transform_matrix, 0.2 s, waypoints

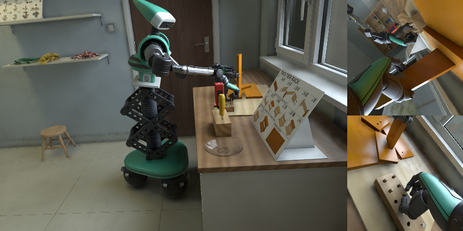R 510 -347 778, 1 0 -100, 94 35 1, 7, tips 18 31 107, 18 63 108, 7 43 74, -10 40 66, -21 40 59. L 602 -166 900, 86 -51 0, 51 86 -1, 54, tips 14 -11 124, 23 -80 125, 6 -80 126, -10 -43 56, -22 -42 51. Base. Camera 184 -1836 1291, -2 93 -36, 100 -1 -9
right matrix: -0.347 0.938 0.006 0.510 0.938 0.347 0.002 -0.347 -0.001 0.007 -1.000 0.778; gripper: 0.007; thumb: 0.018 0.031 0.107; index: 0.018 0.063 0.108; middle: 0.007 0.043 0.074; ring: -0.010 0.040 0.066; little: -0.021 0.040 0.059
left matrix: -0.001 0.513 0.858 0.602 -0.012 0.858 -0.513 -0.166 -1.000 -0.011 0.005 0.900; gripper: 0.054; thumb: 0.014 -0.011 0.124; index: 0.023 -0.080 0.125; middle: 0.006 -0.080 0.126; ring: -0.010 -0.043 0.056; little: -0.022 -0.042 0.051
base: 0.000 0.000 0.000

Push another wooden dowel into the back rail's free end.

right matrix: -0.346 0.938 0.006 0.511 0.938 0.346 0.002 -0.347 0.000 0.007 -1.000 0.776; thumb: 0.017 0.031 0.107; index: 0.017 0.063 0.108; ring: -0.010 0.041 0.066; little: -0.022 0.040 0.059
left matrix: -0.006 0.514 0.858 0.602 -0.006 0.858 -0.514 -0.166 -1.000 -0.009 -0.002 0.895; gripper: 0.039; thumb: 0.021 -0.042 0.118; index: 0.022 -0.064 0.124; middle: 0.005 -0.064 0.121; ring: -0.011 -0.042 0.056
